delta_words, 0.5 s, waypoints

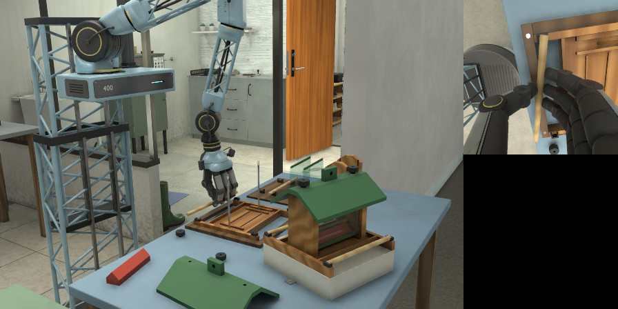R -59 559 1559, 9 100 2, 70 -5 -71, 5, tips 0 -16 175, 30 13 178, 0 12 178, -30 12 177. Base. Camera 609, -1 25 97, 100 3 0

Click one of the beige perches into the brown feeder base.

R right 11 up 3 near 6 tipnear 2 ccw 8 tipleft 1 close 5t500530484i500484493m500483492r500485494 B500500500
